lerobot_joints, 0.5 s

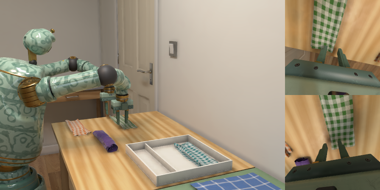R joints 122 21 -115 89 -96 82 -52, 571 -85 38, -1 5 -100, 100 1 -1, 34. L joints 119 29 -110 92 -102 86 -55, 572 123 39, 0 -7 -100, -100 -1 0, 34. Torso joints 168. Base. Camera 53 -1559 521, 39 90 -21, 92 -40 -1
{"right_j1.pos": 122.3, "right_j2.pos": 20.8, "right_j3.pos": -114.8, "right_j4.pos": 89.0, "right_j5.pos": -96.4, "right_j6.pos": 81.7, "right_j7.pos": -51.8, "right_grip.pos": 31, "left_j1.pos": 119.0, "left_j2.pos": 28.7, "left_j3.pos": -109.9, "left_j4.pos": 92.2, "left_j5.pos": -102.5, "left_j6.pos": 85.7, "left_j7.pos": -54.7, "left_grip.pos": 31, "t1.pos": 168.2, "forward.pos": 0.0, "left.pos": 0.0, "turn_left.pos": 0.0}

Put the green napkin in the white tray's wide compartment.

{"right_j1.pos": 121.0, "right_j2.pos": 21.4, "right_j3.pos": -115.3, "right_j4.pos": 89.2, "right_j5.pos": -97.2, "right_j6.pos": 80.4, "right_j7.pos": -51.4, "right_grip.pos": 31, "left_j1.pos": 117.5, "left_j2.pos": 28.0, "left_j3.pos": -110.1, "left_j4.pos": 91.9, "left_j5.pos": -103.2, "left_j6.pos": 84.3, "left_j7.pos": -53.6, "left_grip.pos": 31, "t1.pos": 168.2, "forward.pos": 0.0, "left.pos": 0.2, "turn_left.pos": 0.0}
